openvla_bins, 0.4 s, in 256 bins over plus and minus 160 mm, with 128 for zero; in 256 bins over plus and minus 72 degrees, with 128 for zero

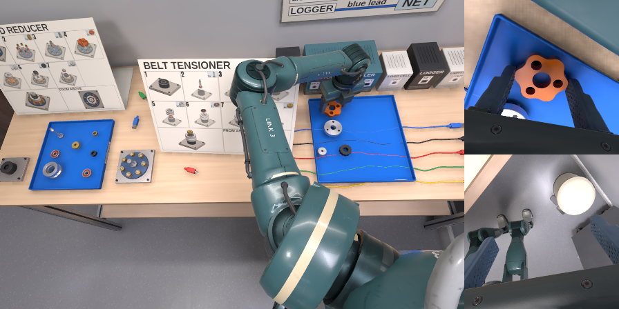R 778 158 433, 10 39 92, 85 45 -28, 110. L 323 -155 863, 10 39 92, 96 -29 2, 61. Base. Camera 790, -10 -39 -92

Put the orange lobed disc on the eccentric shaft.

128 128 128 128 128 128 255 116 138 87 128 127 125 128 128 128 128
